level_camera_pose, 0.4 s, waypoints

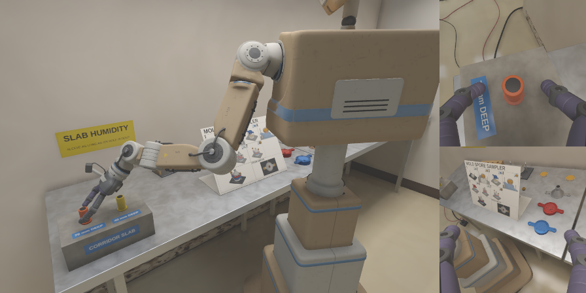R 628 149 1102, -79 58 18, 42 30 86, 126, tips 0 -74 146, 0 74 147. L -423 453 628, -67 69 -27, -37 0 93, 69, tips 0 43 146, 0 -42 147. Base. Camera 584, -1 37 93, 100 1 0
R657537525421558518542530586126t500500500i500500500 L394613407433569473463500593069t500500500i500500500 B500500500

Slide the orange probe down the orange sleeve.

L396605408433569473463500593070t500501500i500499500
